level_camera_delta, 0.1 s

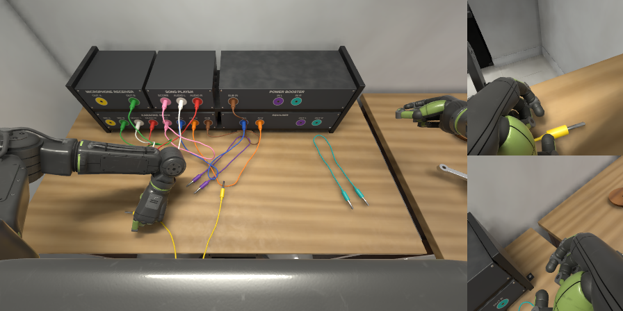R 429 376 371, -51 66 54, 81 18 55, 14, tips 17 26 106, 17 67 108, 6 43 74, -10 40 66, -22 39 59. L -290 612 168, -52 85 5, 10 0 99, 14, tips 17 -27 106, 17 -68 107, 6 -44 74, -10 -40 66, -21 -39 59. Base. Head 0 58. Camera 638, 0 85 52, 100 0 0

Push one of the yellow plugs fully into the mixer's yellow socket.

R500500500500500500501t500500500i500500500m500500500r500500500l500501500 L491512502501500500501t500500500i500500500m500500499r500500500l500500500 B500500500
